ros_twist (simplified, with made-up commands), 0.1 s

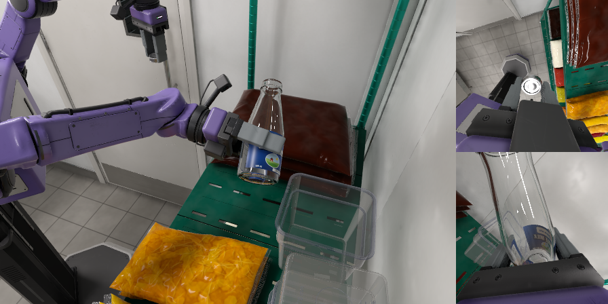R 599 -511 1289, 70 -69 -18, -23 -45 86, 75. L 504 -38 1294, 0 0 -100, 36 -93 0, 42. Camera 378 -842 1649, 28 68 -68, 92 -40 -2

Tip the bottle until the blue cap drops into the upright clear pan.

right_twist: {linear: {x: 0.077, y: -0.207, z: 0.036}, angular: {x: -0.36, y: 0.36, z: -0.10}}
right_gripper: {position: 0.065}
left_twist: {linear: {x: 0.000, y: 0.000, z: 0.000}, angular: {x: 0.00, y: 0.00, z: 0.00}}
left_gripper: {position: 0.032}
